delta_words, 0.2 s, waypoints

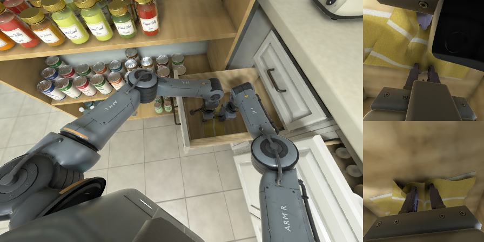R 252 717 302, -16 99 -1, 8 0 -100, 30. L 148 719 300, 4 100 0, 7 0 -100, 26. Base. Head 31 69. Camera 1184, 0 93 36, 100 0 0

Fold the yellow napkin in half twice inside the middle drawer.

R left 2 down 3 away 2 tipaway 0 open 32 L down 1 tipaway 0 open 24 B500500500
